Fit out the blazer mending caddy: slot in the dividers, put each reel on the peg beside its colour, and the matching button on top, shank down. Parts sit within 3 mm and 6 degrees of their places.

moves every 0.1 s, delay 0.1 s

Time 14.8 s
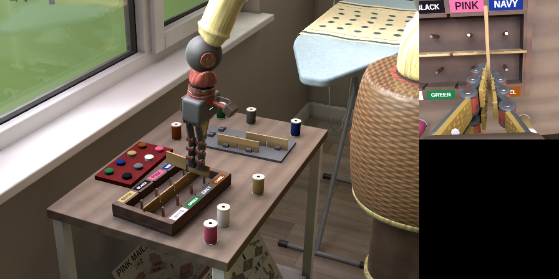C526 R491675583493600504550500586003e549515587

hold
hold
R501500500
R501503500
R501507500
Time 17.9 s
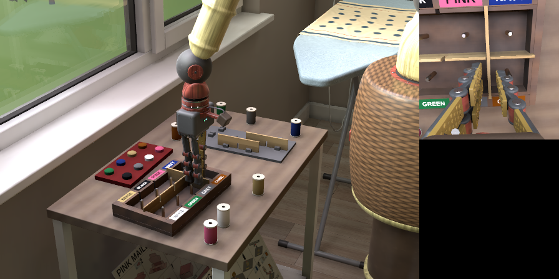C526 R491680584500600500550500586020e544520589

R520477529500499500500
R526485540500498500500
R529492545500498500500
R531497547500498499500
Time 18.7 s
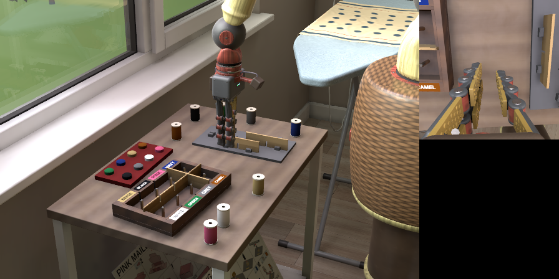C526 R514673620500600499545501589020e556509612

R529501545
R523506535501498500500
R517511524
R509511513
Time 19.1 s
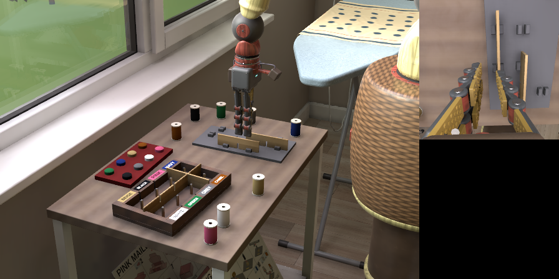C526 R524676636499600500542501591020e559509623

R503508505
R501504501
hold
hold
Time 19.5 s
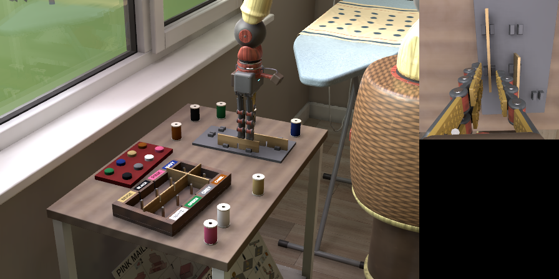C526 R524679637500600500542500591020e558511624

hold
R502503501
R501508501
R501511500
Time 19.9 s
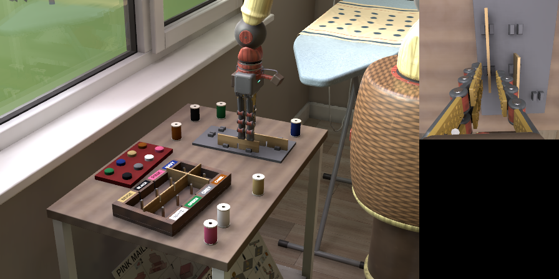C526 R524681637500600500542500591020e557513625

R501511500500500500480
R502508500
R501505501
hold
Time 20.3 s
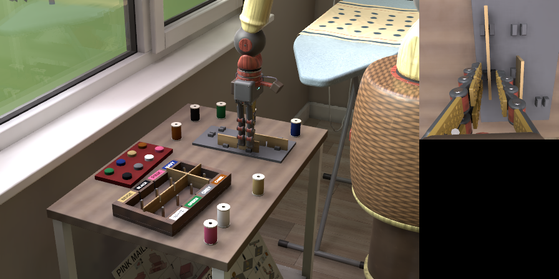C526 R524685637500600500542500591020e555517626

hold
R501498500
hold
hold
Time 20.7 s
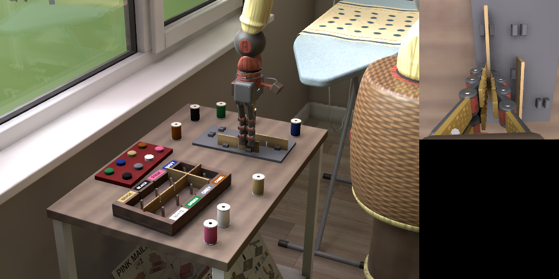C526 R524685637500600500542500591004e555517626

hold
R501488500
R499476497
R491470484500501500500
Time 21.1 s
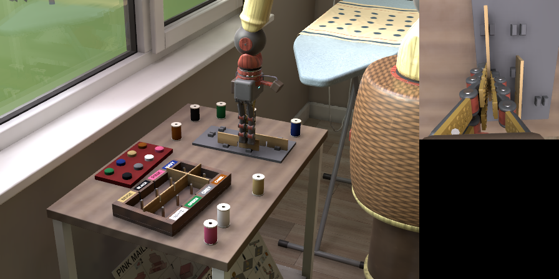C526 R524681637499600501542500591003e557513624

R483472470500501500500
R476480460500501501500
R472489455500502502500
R471496453500503502500
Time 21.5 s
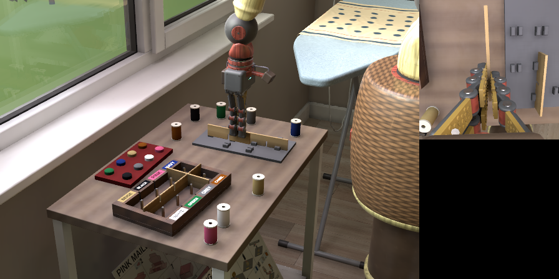C526 R514672620498600502544499590003e557508611

R472498453500502502500
R472499453500502502500
R472499452500503503500
R471499452500503503500
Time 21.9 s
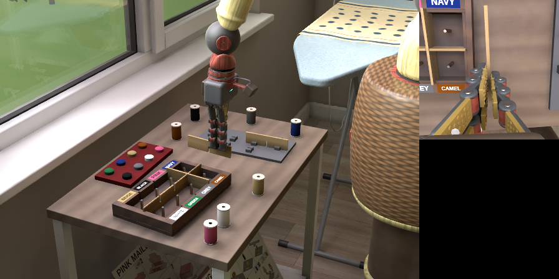C526 R501672599496600503548499588003e553510597

R472499453500502502500
R472499453500502502500
R473499455500502502500
R477500462
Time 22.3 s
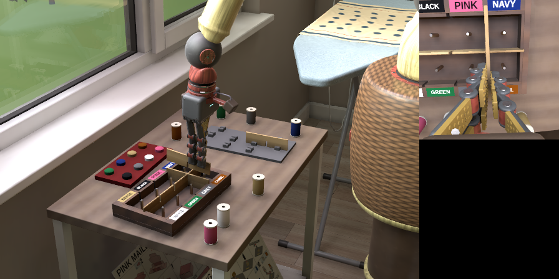C526 R489672579494600505551499586003e549515584

R484501472
R492503485499500501500
R497504495
R500503500
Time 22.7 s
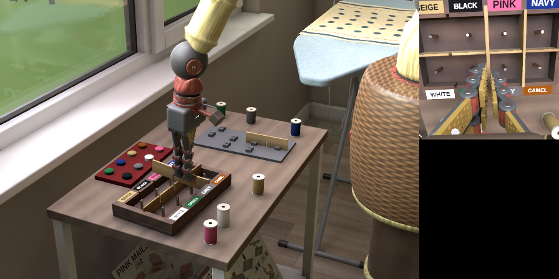C526 R484674570493600504551500586003e547519580

hold
hold
hold
R501500500
R501502500
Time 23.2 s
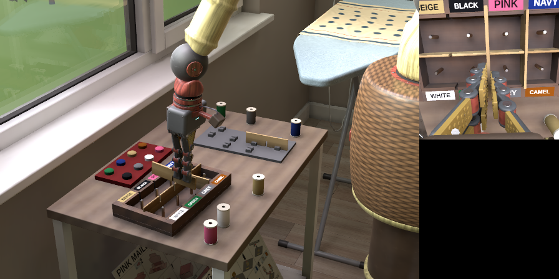C526 R484675570493600504551500586003e547519580

R501506500
R502509500
R503508500500500501500
R502504500
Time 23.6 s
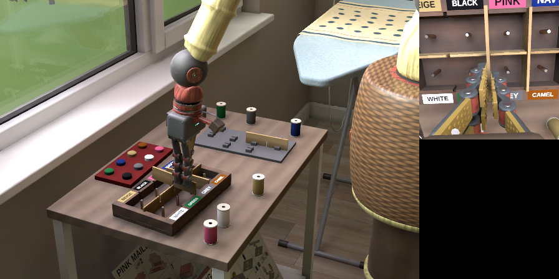C526 R484679570493600504551500586003e545522579

R502503501499500498500
R501504501498500496500
R499507501497500495500
R499509501497500496500
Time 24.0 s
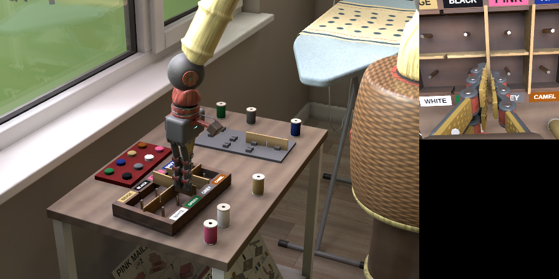C526 R483682570498600502551500586003e542525580

R500507501
R501503501
R501500501500500500500
hold
